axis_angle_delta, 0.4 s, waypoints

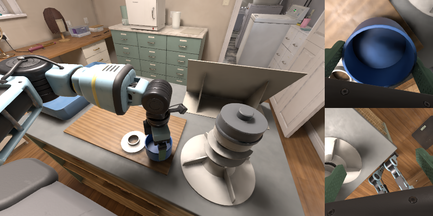R 439 -332 308, 0 0 -100, -57 -82 0, 110. L 444 146 70, -1 1 -100, -81 -58 0, 102. Base. Head 23 42. Camera 204 32 479, 69 28 -67, 38 -92 0

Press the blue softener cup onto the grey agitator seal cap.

right position: 0.0 0.0 0.0
left position: 0.1 -0.2 1.3; gripper: 9.0
base: 0.0 0.0 0.0
